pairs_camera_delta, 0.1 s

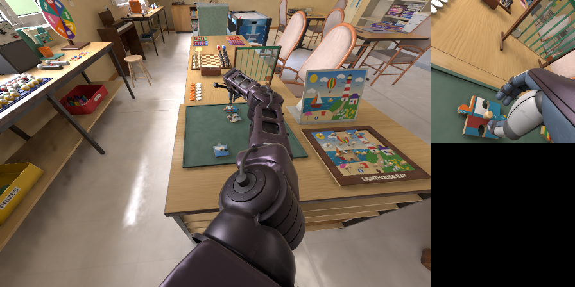R 90 -234 808, 1 67 74, 31 -71 64, 31, tips 12 18 105, 20 62 105, 5 62 106, -8 34 56, -18 32 50. Base. Head -60 48. Camera 509, 0 -67 -74

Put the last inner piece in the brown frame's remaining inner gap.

position x=+1 y=+0 z=+0 thumb thumb_x=+0 thumb_y=+0 thumb_z=+0 index index_x=+0 index_y=+1 index_z=+0 middle middle_x=+0 middle_y=+1 middle_z=+0 ring ring_x=+0 ring_y=+0 ring_z=+0 little little_x=+0 little_y=+0 little_z=+0 | base forward=+0 left=+0 turn_left=+0.0
